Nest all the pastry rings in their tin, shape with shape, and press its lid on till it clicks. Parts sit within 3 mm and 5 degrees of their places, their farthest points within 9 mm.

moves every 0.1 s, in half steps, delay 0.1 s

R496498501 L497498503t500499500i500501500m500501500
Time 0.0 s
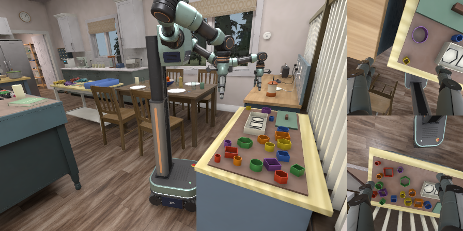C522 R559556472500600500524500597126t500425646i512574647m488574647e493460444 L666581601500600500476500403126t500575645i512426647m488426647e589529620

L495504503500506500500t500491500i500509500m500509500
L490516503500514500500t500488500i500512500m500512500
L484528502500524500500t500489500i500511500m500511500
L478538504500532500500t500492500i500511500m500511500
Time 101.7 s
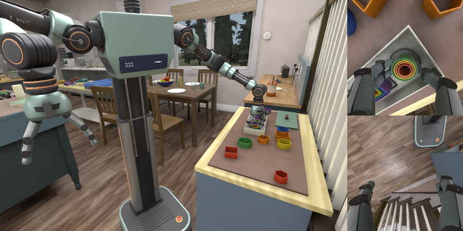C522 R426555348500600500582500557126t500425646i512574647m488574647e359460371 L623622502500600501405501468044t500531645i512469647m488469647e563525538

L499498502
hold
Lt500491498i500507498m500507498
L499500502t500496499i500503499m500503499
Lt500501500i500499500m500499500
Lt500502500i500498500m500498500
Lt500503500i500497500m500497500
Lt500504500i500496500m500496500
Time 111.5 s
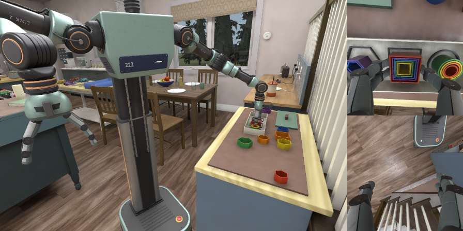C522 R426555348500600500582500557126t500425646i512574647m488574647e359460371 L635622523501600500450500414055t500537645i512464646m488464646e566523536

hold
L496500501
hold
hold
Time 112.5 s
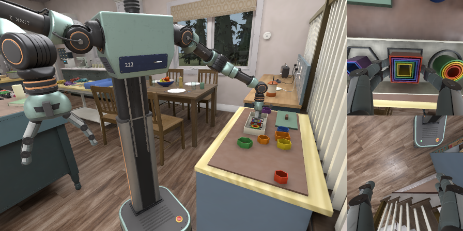C522 R426555348500600500582500557126t500425646i512574647m488574647e359460371 L634623523501600500449500414059t500538645i512463646m488463646e566524535

L501460498i500496500
L501434489
L503440464501500502500
L508466436
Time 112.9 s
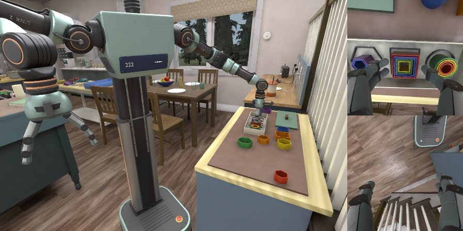C522 R426555348500600500582500557126t500425646i512574647m488574647e359460371 L635616522501600500450500414069t500544645i512458646m488458646e568517539

L514488410
L518496400
L517498405
L513498429
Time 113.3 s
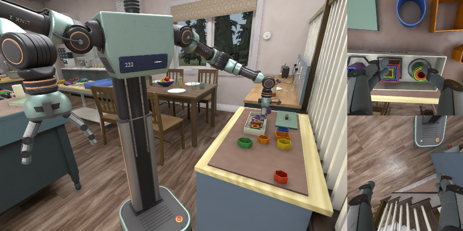C522 R426555348500600500582500557126t500425646i512574647m488574647e359460371 L638612505500600500450500414070t500544645i512458646m488457646e569523532

L506498459
hold
hold
hold
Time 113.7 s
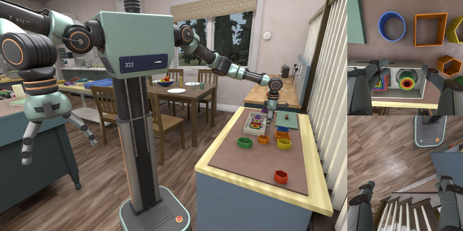C522 R426555348500600500582500557126t500425646i512574647m488574647e359460371 L640612495500600500450500414070t500544645i512458646m488457646e570528524

hold
hold
hold
L499498502
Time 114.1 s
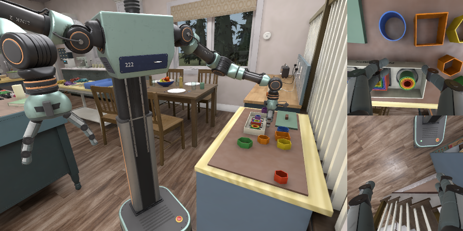C522 R426555348500600500582500557126t500425646i512574647m488574647e359460371 L640612495500600500450500414070t500544645i512458646m488457646e570528524

hold
hold
hold
hold
B498500494
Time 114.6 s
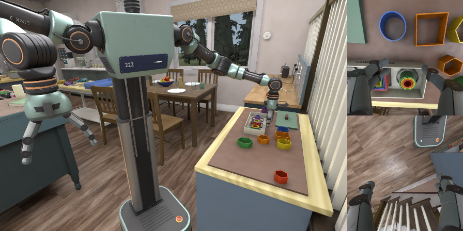C522 R426555348500600500582500557126t500425646i512574647m488574647e359460371 L640612496500600500450500414070t500544645i512458646m488457646e570528524

B494501482
B490502468
B486503457
B483503446
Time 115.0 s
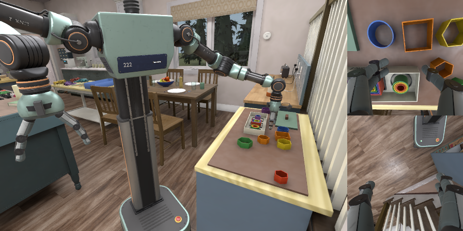C522 R415555353500600500587500550126t500425646i512574647m488574647e349460382 L640612483500600500443500418070t500544645i512458646m488457646e572528518

B480504437
B478505428
B476506423
B475506420
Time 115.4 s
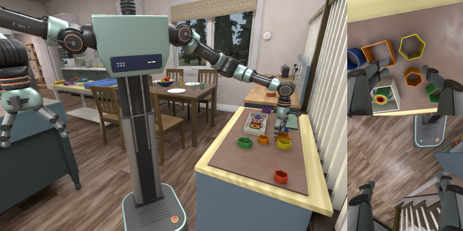C522 R388555371500600500595500532126t500425646i512574647m488574647e330460412 L634612454500600500428500431070t500544645i512458646m488457646e575528501

B475506420
B475506420
B476505423
B478505430
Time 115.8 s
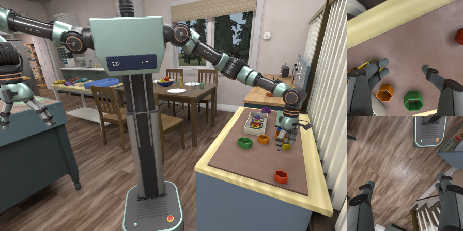C522 R365555395500600500599500512126t500425646i512574647m488574647e318460441 L624612427500600500415500447070t500544645i512458646m488457646e575528487

B482504439
B485503449
B488502459
B491502472
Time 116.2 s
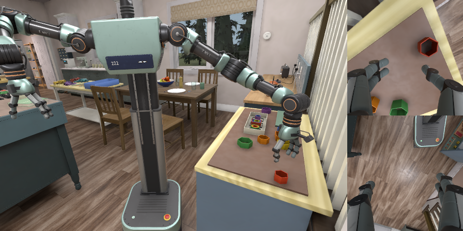C522 R350555418500600500600500495126t500425646i512574647m488574647e311460473 L610612406500600500408500462070t500544645i512458646m488457646e572528471

B495501486
hold
hold
hold
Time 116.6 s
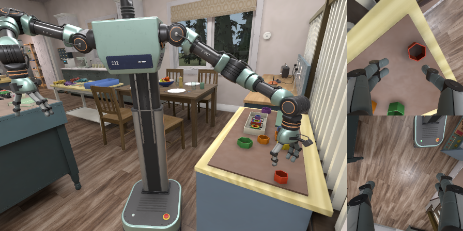C522 R348555423500600500600500491126t500425646i512574647m488574647e311460483 L607612401500600500406500465070t500544645i512458646m488457646e571528467

hold
hold
L498496501500498500500
L490496484500488500500
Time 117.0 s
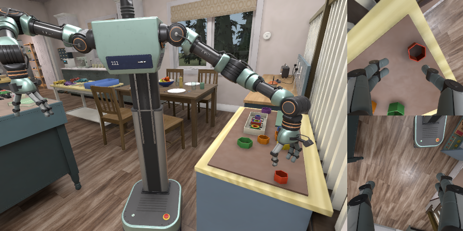C522 R348555423500600500600500491126t500425646i512574647m488574647e311460483 L607612401500600500406500465070t500544645i512458646m488457646e571528467

L479498468500478500500
L475510461500474500500
L478520464500476500500
L484516479500484500500
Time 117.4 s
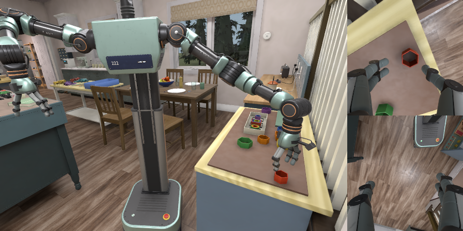C522 R348555423500600500600500491126t500425646i512574647m488574647e311460483 L603614394499600500413500450070t500544645i512458646m488457646e566532460

L494506493
hold
hold
hold
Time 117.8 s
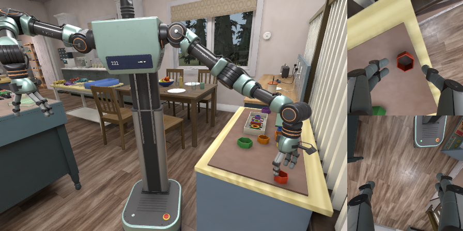C522 R348555423500600500600500491126t500425646i512574647m488574647e311460483 L602615393500600500415500448070t500544645i512458646m488457646e565533459

hold
L498518501t500495500i500504500m500504500
L499538502t500487500i500512500m500512500
L499540502m500512500
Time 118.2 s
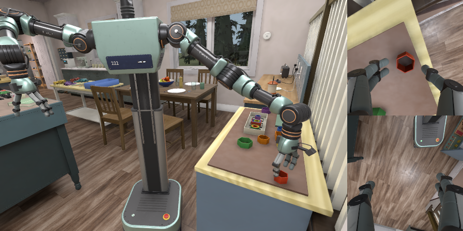C522 R348555423500600500600500491126t500425646i512574647m488574647e311460483 L602619393499600500415500448062t500540645i512461646m488461646e563534456

L499530502t500488500i500512500m500512500
L501514502t500499500i500501500m500501500
L499504502t500496500i500503500m500503500
Lt500496500i500505500m500505500
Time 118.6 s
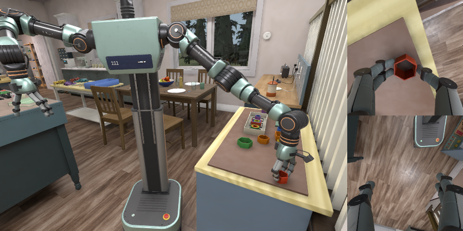C522 R348555423500600500600500491126t500425646i512574647m488574647e311460483 L602623393499600500415500448045t500531645i512470646m488469646e560535454

L501494502i500505500m500505500
L499482502t500499500i500500501m500500501
L499466502499502498500t500495499i500502499m500502499
L497444505499508498500t500491497i500506498m500506498
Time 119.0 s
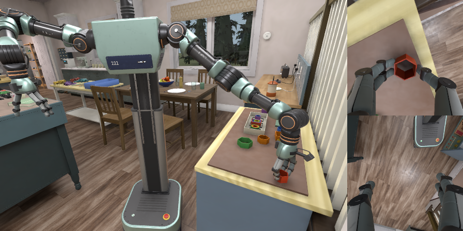C522 R348555423500600500600500491126t500425646i512574647m488574647e311460483 L602620393500600500414500448042t500530646i512471647m488471647e562535456

L490430509498516501500t500488497i500509498m500509498
L470442520501526502500t500489497i500508498m500508498
L448468532501534502500i500509498m500509498
L428488541500538500500
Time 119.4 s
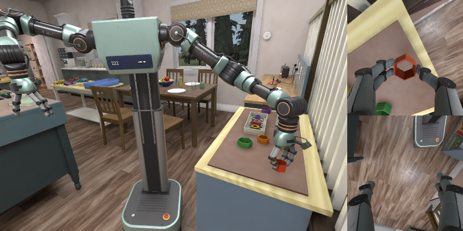C522 R348555423500600500600500491126t500425646i512574647m488574647e311460483 L598610395500600500408500460040t500528645i512472646m488471646e568531465

L417494548500540500500
L421498547501538502500
L439498536501534502500
L464498522501524502500
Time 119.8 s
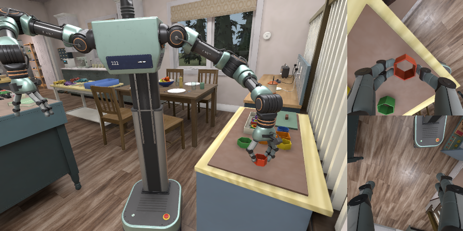C522 R348555423500600500600500491126t500425646i512574647m488574647e311460483 L581609405501600500401501489039t500528645i512472646m488472646e575524479

L486498508
hold
hold
hold
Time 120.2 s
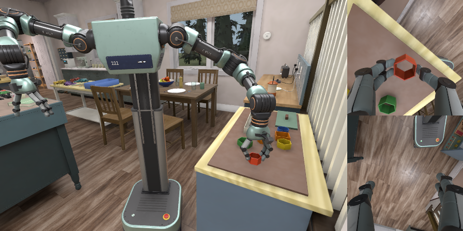C522 R348555423500600500600500491126t500425646i512574647m488574647e311460483 L579609405500600500400500494039t500528645i512472646m488472646e576523480

L501498502
B499501503
B498506511
B495512524
B491519537
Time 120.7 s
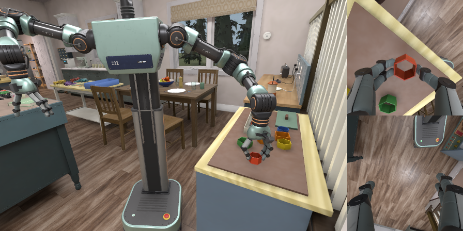C522 R349556422500600500600500492126t500425646i512574647m488574647e312460482 L581609407500600500400500493039t500528645i512472646m488472646e577523482

B488525548
B485530559
B483534568
B481536574
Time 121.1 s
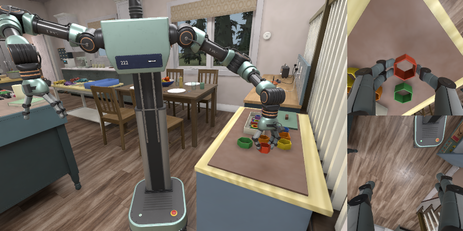C522 R370556414500600500600500506126t500425646i512574647m488574647e326460468 L603609429500600500402500480039t500528645i512472646m488472646e589523503

B481538577
B480539581
B480539579
B480538579
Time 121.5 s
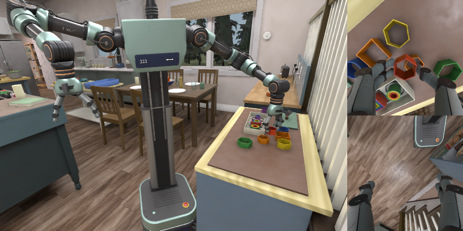C522 R414555406500600500595500530126t500425646i512574647m488574647e360460446 L635609478500600500410500456039t500528645i512472646m488472646e604523551

B481536574
B483533568
B486529558
B488524548
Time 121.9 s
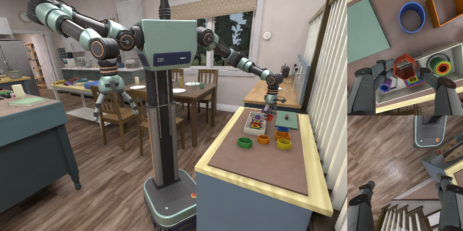C522 R446555408500600500588500547126t500425646i512574647m488574647e382460438 L650610520500600500420500440039t500528645i512472646m488472646e606523580

B491518535
B495512524
hold
hold
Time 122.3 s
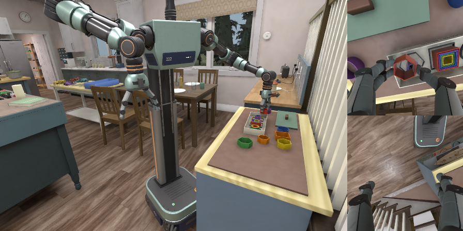C522 R465555412500600500582500557126t500425646i512574647m488574647e398460434 L656610546500600500427500432039t500528645i512472646m488472646e605523600

hold
hold
hold
hold
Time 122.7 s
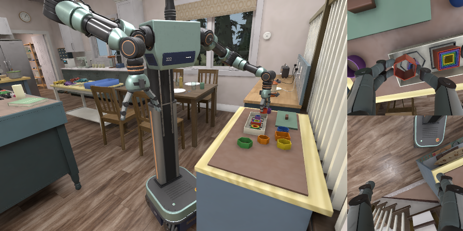C522 R465556411500600500582500557126t500425646i512574647m488574647e399460434 L655609545500600500427500431039t500528645i512472646m488472646e605523601

hold
hold
hold
hold
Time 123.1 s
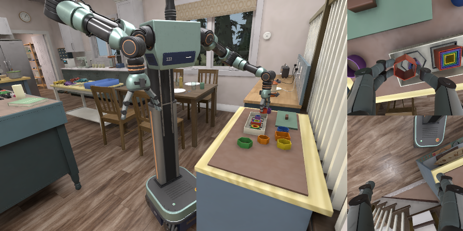C522 R466555412500600500582500557126t500425646i512574647m488574647e399460434 L656609546500600500427500431039t500528645i512472646m488472646e605523601

hold
L484498500500510500500
L468500498500520500500
L462504495500526500500
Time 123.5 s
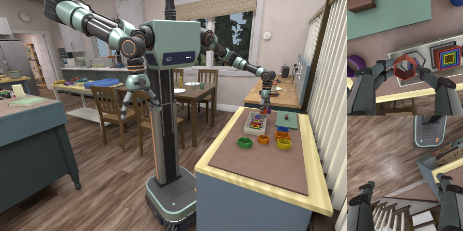C522 R466555411500600500582500557126t500425646i512574647m488574647e399460434 L654609546500600500426500433039t500528645i512472646m488472646e605523601

L462510495500524500500
L470512495500520500500
L483512498498514501500
L494508500
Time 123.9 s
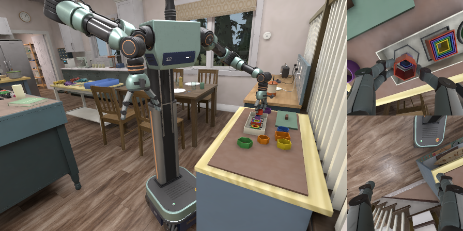C522 R466555411500600500582500557126t500425646i512574647m488574647e399460434 L647611544500600500415500447039t500528645i512472646m488472646e603523603

L497506503500502500500
hold
hold
hold
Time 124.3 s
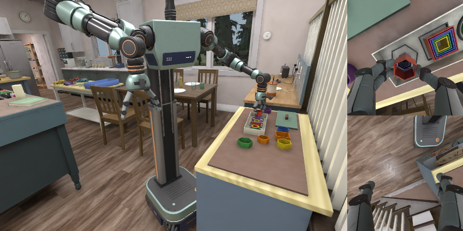C522 R466555411500600500582500557126t500425646i512574647m488574647e399460434 L647613544500600500414500449039t500528645i512472646m488472646e602524603

hold
L497502505499498498500
L497506505
L497508505
L499510502
L498510501
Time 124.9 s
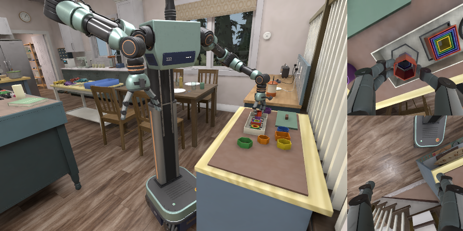C522 R466555411500600500582500557126t500425646i512574647m488574647e399460434 L646614545501600500414500449039t500528645i512472646m488472646e601525603

L498510501
L500510500
L500510500
L500510500
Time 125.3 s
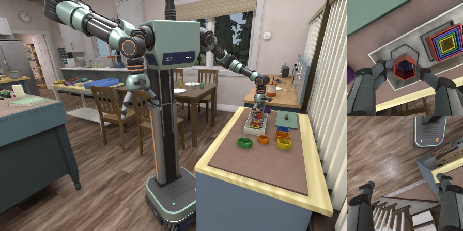C522 R466555411500600500582500557126t500425646i512574647m488574647e399460434 L647617545501600500414500448039t500528645i512472646m488472646e599529602

L499510502
L499510502
L498510501
L500510500
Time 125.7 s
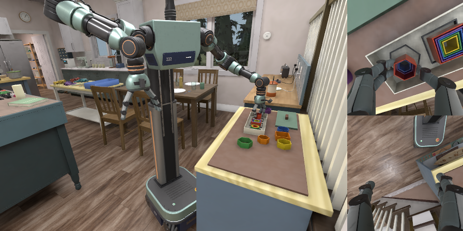C522 R466555411500600500582500557126t500425646i512574647m488574647e399460434 L646619545501600500414500449039t500528645i512472646m488472646e598530601

L501510502
L499510502
L499508502
L498504501
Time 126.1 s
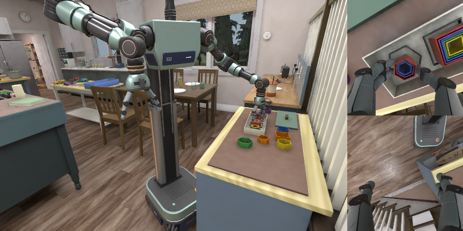C522 R466555411500600500582500557126t500425646i512574647m488574647e399460434 L647622545501600500414500449039t500528645i512472646m488472646e597533600

hold
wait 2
Lt500494499i500505499m500505499
L499500502t500499500i500501500m500501500
Lt500501500i500499500m500499500
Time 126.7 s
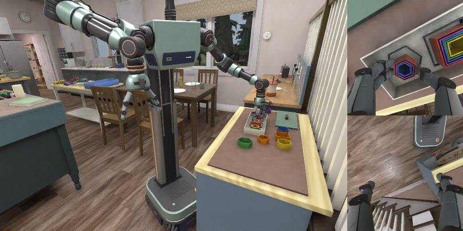C522 R465555411500600500582500557126t500425646i512574647m488574647e399460434 L647622545501600500414500449041t500529645i512471647m488471646e597534600

Lt500502500i500497500m500497500
L501498502t500503500i500496500m500496500
L500492500t500503500
L501462496500506500500t500503500
L501434489501514502500
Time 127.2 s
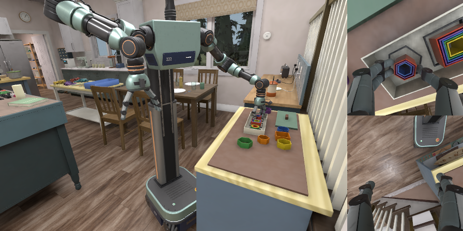C522 R466555411500600500582500557126t500425646i512574647m488574647e399460434 L647620544501600500413500450048t500532645i512468646m488467646e598532601

L507442471501514502500t500502500i500499500
L514466449500508500500
L520488425500504500500
L524496411500504500500
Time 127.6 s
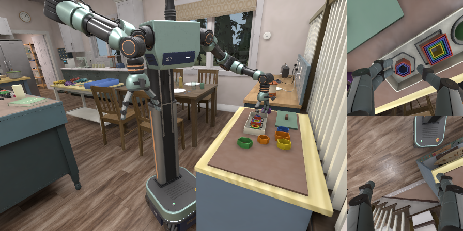C522 R465555411500600500582500557126t500425646i512574647m488574647e399460434 L649612537500600500410500456050t500534645i512467646m488467646e601531598

L523500405500504500500
L524498403500504500500
L523498405500504500500
L523498405499504498500
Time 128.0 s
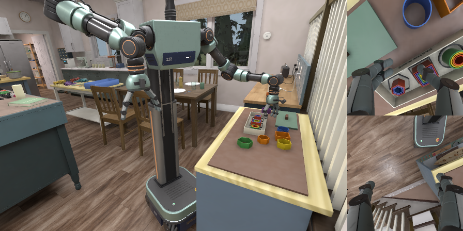C522 R466555411500600500582500557126t500425646i512574647m488574647e399460434 L655612515499600500409499459050t500534645i512467646m488467646e599546571

L523498405499504498500
L524498409499504498500
L520508425499504498500
L516518442499504498500
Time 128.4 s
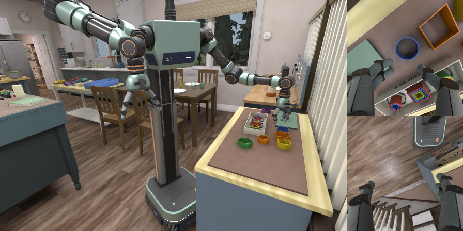C522 R466555411500600500582500557126t500425646i512574647m488574647e399460434 L660612498500600500408500461050t500534645i512467646m488467646e600547553

L508518469
L504508491
hold
hold
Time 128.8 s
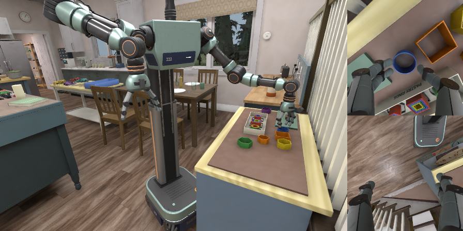C522 R466555411500600500582500557126t500425646i512574647m488574647e398460434 L661615492500600500407500462050t500534645i512467646m488467646e600544542

hold
hold
L499508502t500504500i500496500m500495500
L499518504t500510500i500490500m500489500
L499524502i500490500m500490500
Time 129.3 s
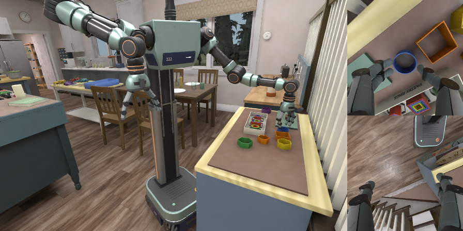C522 R466555411500600500582500557126t500425646i512574647m488574647e399460434 L661616492500600500407500462052t500535645i512466646m488466646e600544542

L501522502t500507500
L499524502
L499524502
L499516502
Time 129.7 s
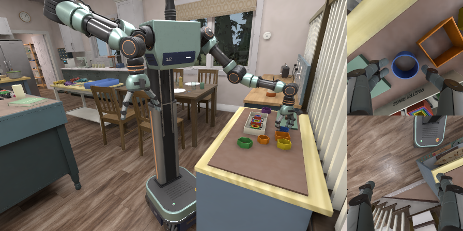C522 R466555411500600500582500557126t500425646i512574647m488574647e399460434 L662621492500600500407500462070t500544645i512457646m488457646e600544540

hold
hold
hold
Lt500491500i500509500m500509500
Lt500497500i500502500m500502500
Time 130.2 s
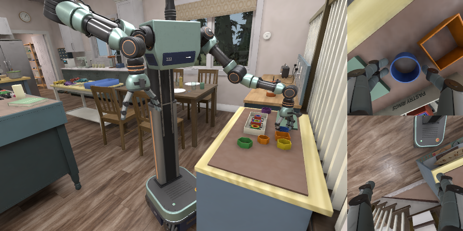C522 R466555411500600500582500557126t500425646i512574647m488574647e399460434 L662623492500600500407500462071t500545645i512457646m488457646e600544539

L498498501t500493500i500505500m500505500
Lt500495500i500505500m500505500
hold
Li500505500m500505500
